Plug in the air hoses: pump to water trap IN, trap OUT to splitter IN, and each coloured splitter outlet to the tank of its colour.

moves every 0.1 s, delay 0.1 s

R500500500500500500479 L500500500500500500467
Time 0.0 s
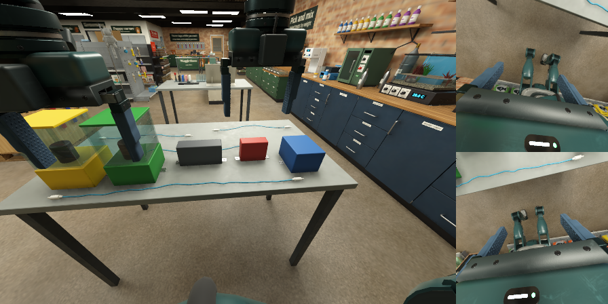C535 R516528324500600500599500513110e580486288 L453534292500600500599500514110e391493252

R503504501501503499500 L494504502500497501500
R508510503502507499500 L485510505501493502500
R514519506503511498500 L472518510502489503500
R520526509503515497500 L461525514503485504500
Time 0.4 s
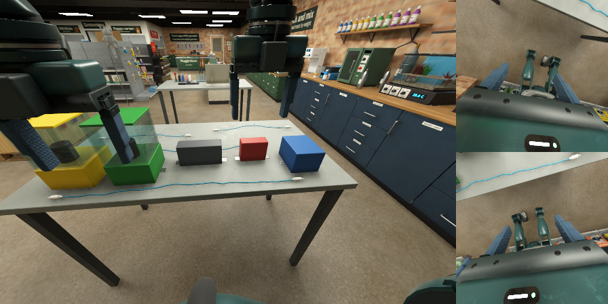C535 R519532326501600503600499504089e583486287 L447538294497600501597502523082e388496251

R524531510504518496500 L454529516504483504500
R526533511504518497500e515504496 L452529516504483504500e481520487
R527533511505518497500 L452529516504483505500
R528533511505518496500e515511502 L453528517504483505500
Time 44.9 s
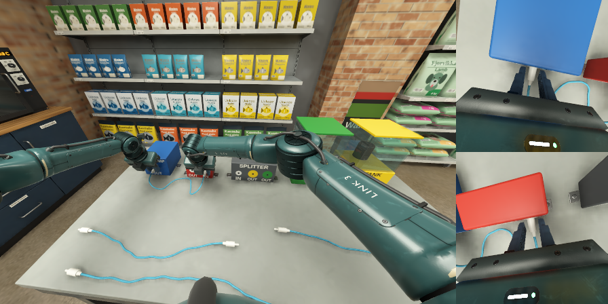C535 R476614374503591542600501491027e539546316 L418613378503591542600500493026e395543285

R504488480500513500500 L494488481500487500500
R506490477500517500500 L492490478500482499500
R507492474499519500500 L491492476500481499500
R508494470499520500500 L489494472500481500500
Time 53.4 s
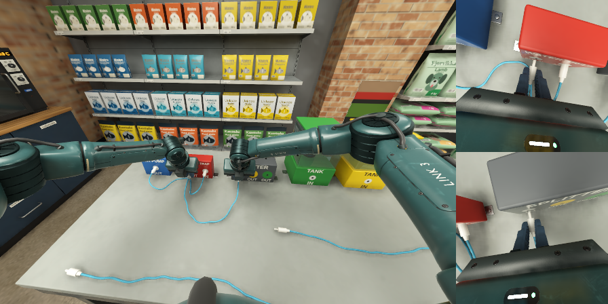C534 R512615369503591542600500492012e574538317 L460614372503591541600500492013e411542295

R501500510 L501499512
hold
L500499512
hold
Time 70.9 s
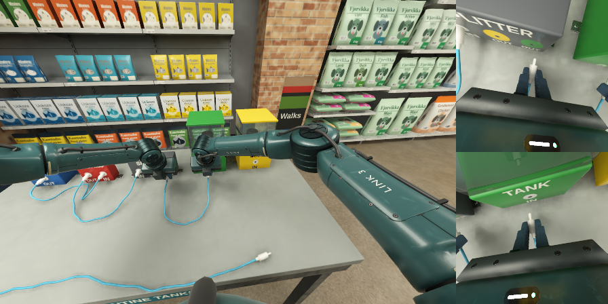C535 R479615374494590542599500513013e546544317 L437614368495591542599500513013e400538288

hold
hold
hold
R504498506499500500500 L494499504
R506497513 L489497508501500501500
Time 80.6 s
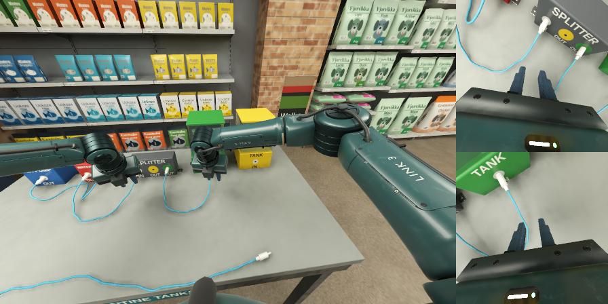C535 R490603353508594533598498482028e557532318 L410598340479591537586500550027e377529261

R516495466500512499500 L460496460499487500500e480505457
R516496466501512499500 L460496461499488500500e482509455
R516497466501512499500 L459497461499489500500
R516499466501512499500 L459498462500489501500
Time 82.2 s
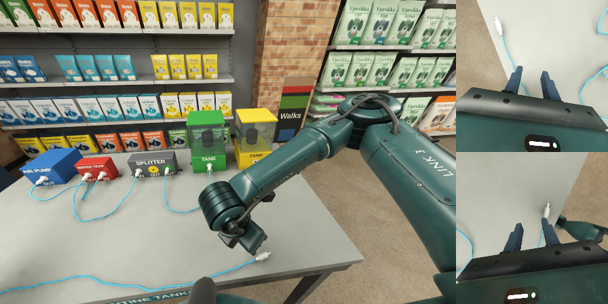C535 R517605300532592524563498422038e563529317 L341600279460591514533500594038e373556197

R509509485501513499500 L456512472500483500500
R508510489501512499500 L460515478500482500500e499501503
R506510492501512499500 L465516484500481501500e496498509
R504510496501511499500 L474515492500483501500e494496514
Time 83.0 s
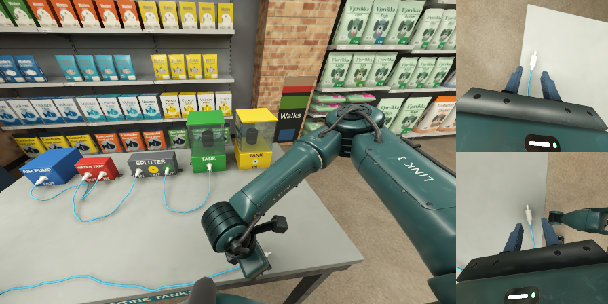C535 R521612294540591514535499406038e562535318 L317611268458590495489500599038e371554203

R500501501500501500500 L500502501
hold
hold
hold
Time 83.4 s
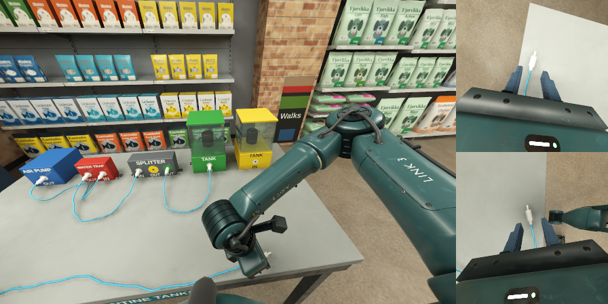C535 R521612294540591514534499406038e562535318 L317611268458591494487500599038e370554203

R507510504501501500500 L494505499500502500500
R513520509501501501492 L487511498500503500492e498494504
R512524509500501501500 L485517498500504500500e497490506
R507522506 L487519498500504500500e497490507
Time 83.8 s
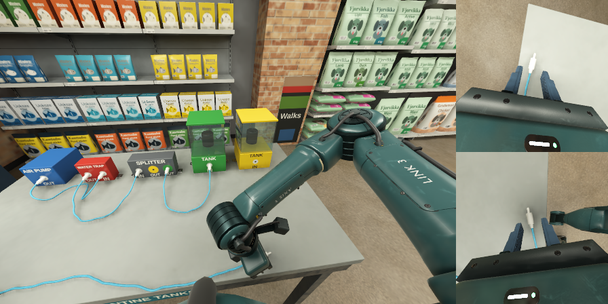C535 R525618297540591514533500406030e566538318 L314614268458591496490500599031e370551205

R503516502 L492519499500503500500e497491507
R501509500 L496516499e498493506
R500504500 L499510500e499497504
L499505500e499498503
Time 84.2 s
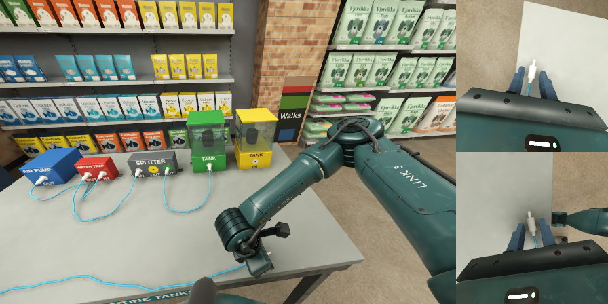C535 R526623298540591514533500406030e566541318 L311622267458591497493500600030e369549207

L500503500
L500501500
hold
R500501500500500500470 L500500500500500500470
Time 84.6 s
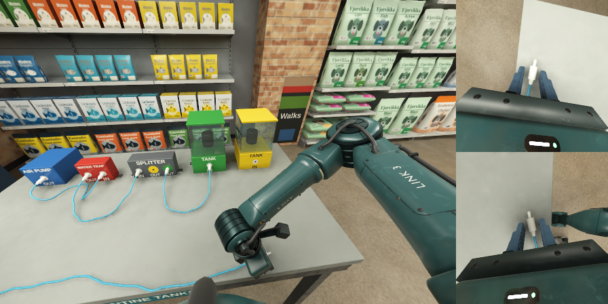C534 R526623298540591514533500406030e566541318 L311623267458591497493500600030e369548208

hold
hold
hold
hold
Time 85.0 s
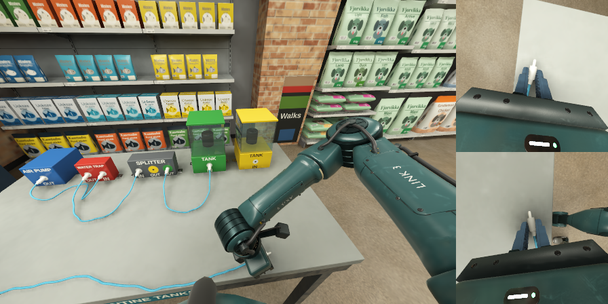C535 R526623298540591514533501406013e566541318 L311623267458591497493500600013e369548207

hold
hold
hold
R501497501500498500500 L503492500500503500500
R501492504500495500500 L508485502500507500500
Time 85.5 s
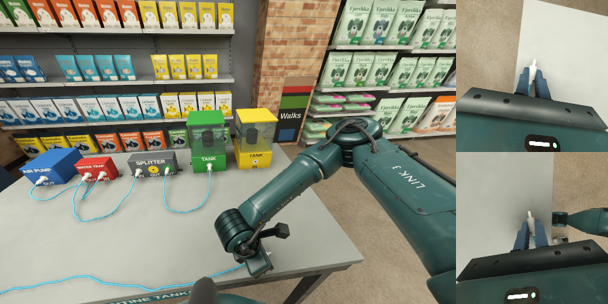C535 R526623298540591514534500406012e566540318 L311622267458590498494500600013e369549206

R502489508500491500500 L518480507500512500500
R502490512500488500500 L527481514500517500500
R502492517500486500500 L536483522500519499500
R502492520500486500500 L541485528500519499500
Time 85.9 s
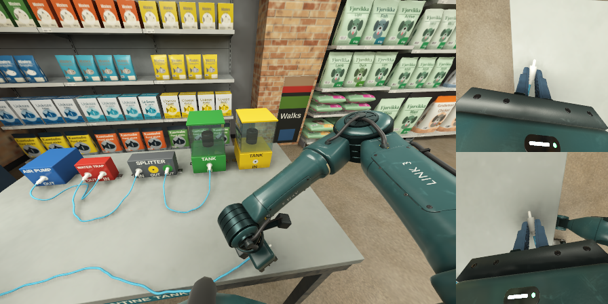C534 R526619303537591521548500412012e569536317 L321614273458590507516500599012e371550200

R503493524500486500500 L545487533500518500500
R503493527500486500500 L547489534500517500500e497499510
R503494530500486500500 L547491535500515499500e495497516
R503494531500486500500 L546493535500514499500e495496520
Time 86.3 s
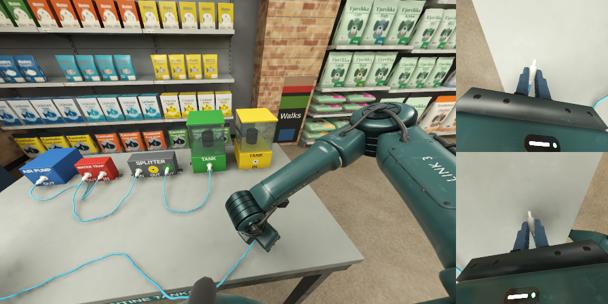C535 R528616314532591527565500424012e575531316 L340608286461590517539500592012e370549203

R504495533500485500500 L546495536500514499500
R504496535501485500500 L546495537500514500500
R504497537501486500500 L546497536500513500500
R504496538500486500500 L546497537500513500500
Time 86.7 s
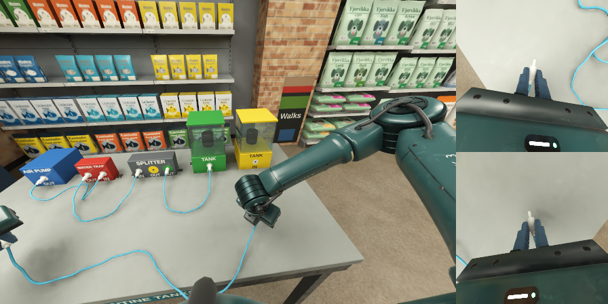C535 R529615328526590534579500439012e581529313 L359607302464590524557500582013e367545215

R505496539500486500500 L545498537500513499500
R504497539500486501500e510496495 L545498538500513499500
R504498539500486500500 L545499538500513500500
R504498539500485500500 L544499538500513500500
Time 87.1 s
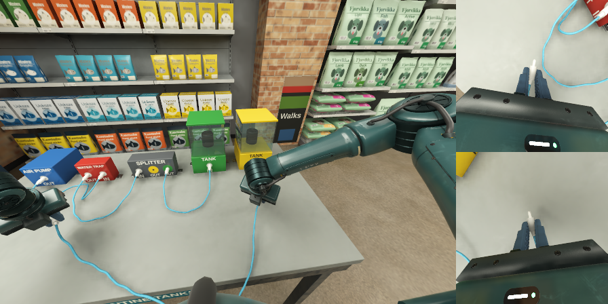C535 R531613344519591538590500456012e586528311 L378606317470591530571501570013e367541233

R504499538500485500500 L543500539500513500500
R503500537500486500500 L543501539501513499500e513489546
R503500536501486500500 L543502540501513500500
R503500535501485501500 L543502541500514500500
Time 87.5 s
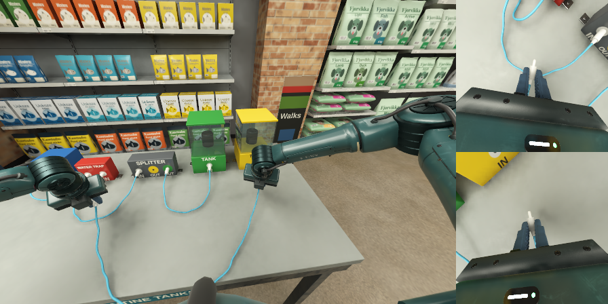C535 R533613360511591541597500476012e588529311 L395606334476590535583500556013e372536252

R503500533500485501500 L542504541500515500500
R502501531500486500500 L541505541500516500500
R501501528501486500500 L538507542501518500500e524502537
R500501525501486500500 L535508541501519499500e525502534
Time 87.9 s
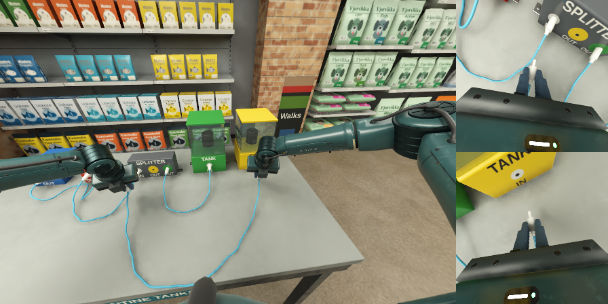C535 R534613373502591542600500496012e589531311 L412608351484591539594501535013e382536270

R501501521500487500500 L526508536501518500500
R500501516500489500500 L518509528500515500500
R499501512500492500500 L509508520500510500500
R499502509 L504507514500505500500
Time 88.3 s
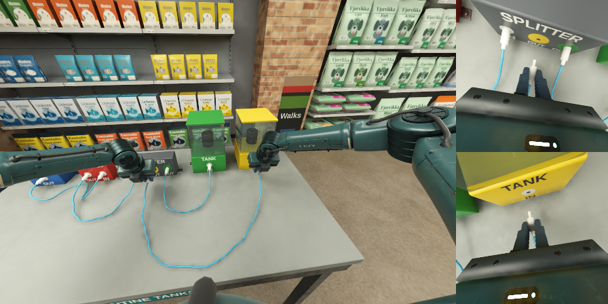C535 R534614380495591542599500512012e588533312 L421612364493591542599500515013e389539279

R499501505500498500500 L501504508
R500500502 L500502503
hold
hold
hold
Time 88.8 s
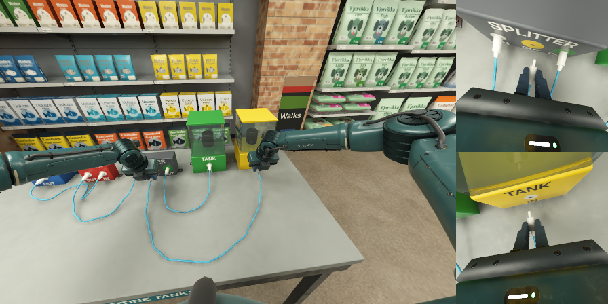C535 R534614382494591542599500514012e587534312 L421613366494591542599500513013e390540281

R503499507 L494499506
R505498513499501500500 L490498511501500500500
R504499515498501500500 L492498513
R501500513 L496499512
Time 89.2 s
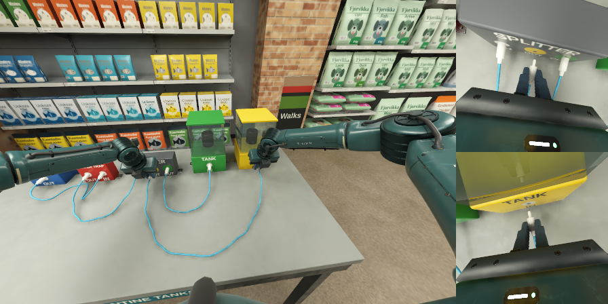C535 R535614386494591541599500513012e586535313 L418613369494590543599500513013e391540281

R499500513 L497499513
R498499514501500500500 L498500513501500500500
R499500509 L499500509
R499499506
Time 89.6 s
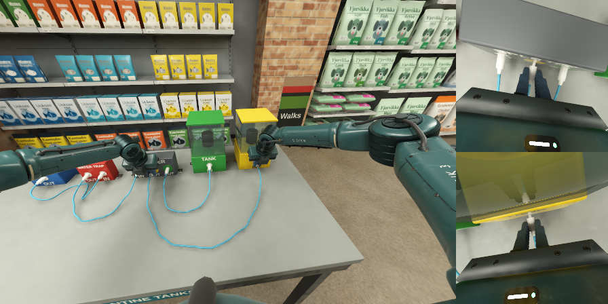C534 R535614390495592540599500513012e583537314 L418613374494590542599500513013e394542284

hold
hold
hold
R499498511503499501500e496497501 L498499509
R499498516504499501500e494500502 L498499513502500500500
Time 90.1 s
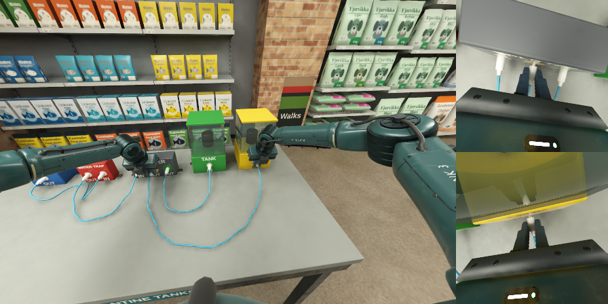C534 R535614390495592540599500513012e582537315 L418613374494591542599500513013e394542285

R498497519505500501500 L498499515503500500500
R498497520506500501500 L497499517504500500500
hold
R499496517
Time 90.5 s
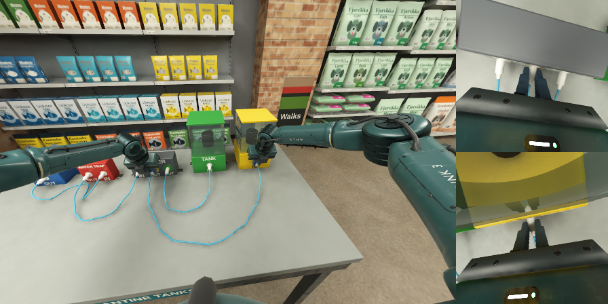C534 R534614393494591541599500513012e580538316 L417613377495591542599500513013e396543287

hold
hold
hold
R499498510503500500500 L499500507502500500500
R500500504502500500500 L499500502501500500500
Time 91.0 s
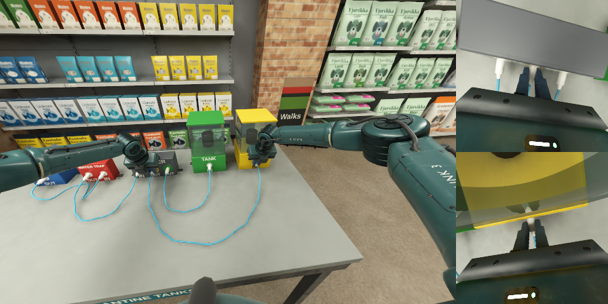C534 R534614392495591540599500513012e581537316 L417613376495591542599500513013e395543286

R500501500501500500500 L500500500e498495499
R500501499 L500500499500500500500
R500501499500500500500
hold
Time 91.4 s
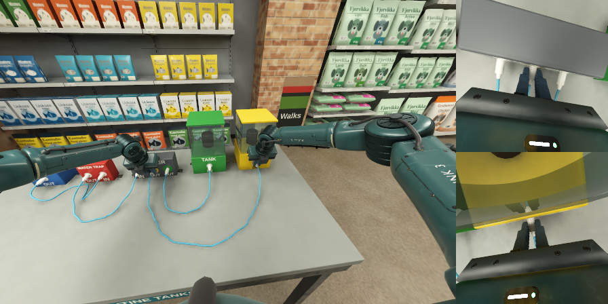C535 R535615391495591541599500513012e582537314 L418613375495591542599500513013e395542285

hold
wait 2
R500501498499500500514 L500500498500500500514
hold
L500500499
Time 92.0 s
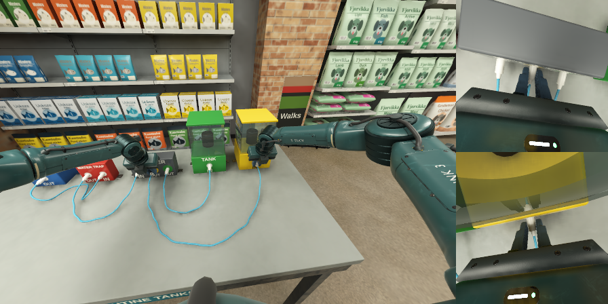C535 R535615391495591540599500513026e582537314 L418613375495590542599500513023e395542285

hold
R501495498500500500523 L500496498500500500523
R502487493 L500488492
R504478485 L500477485
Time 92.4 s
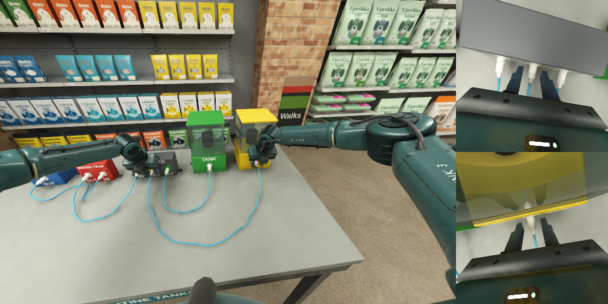C535 R535613389495591540599500513044e583535314 L417611373495590542599500513045e393541283

R506471477 L501470477
R507468472 L501468471
R508469469 L500469468499500500500e481481476
R509472467 L499472467e482483475
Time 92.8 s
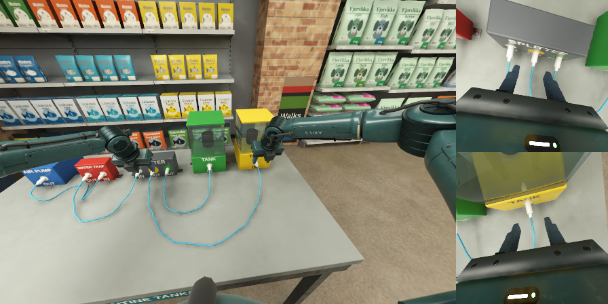C534 R538600379495591541599500513049e593527308 L418598362494590543599500513050e386533275

R510473466 L499473465e482486473
R509476469 L499476468
R508481473 L499481473
R506488482 L500488482
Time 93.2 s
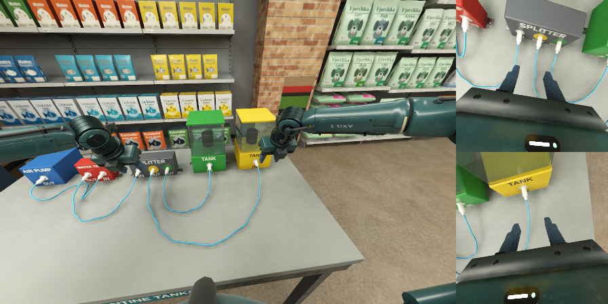C534 R541589366495591541599500513049e603521300 L417588349494590543599500513050e379529265

L500495491
R500499499
hold
R500500500
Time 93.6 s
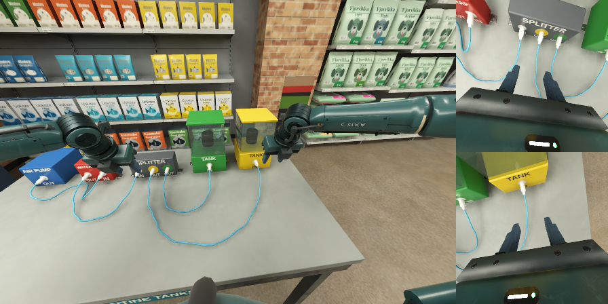C535 R542588364495591540599500513049e604520299 L417587347494591542599500513050e378528263

hold
hold
hold
hold
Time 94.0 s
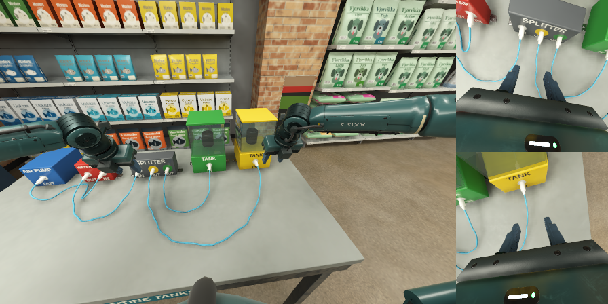C535 R542588364495591540599500513049e604521299 L417587347494591542599500513050e378529263

hold
hold
hold
hold
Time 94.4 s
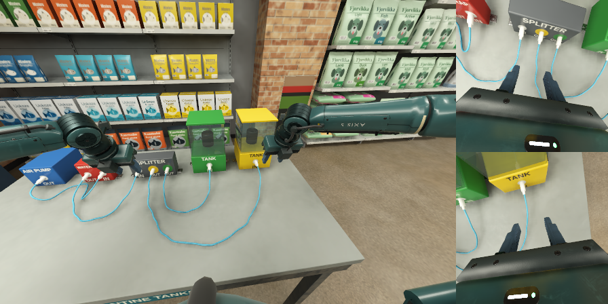C535 R542588364495591540599500513049e604521299 L417587347494591542599500513050e378529263

done
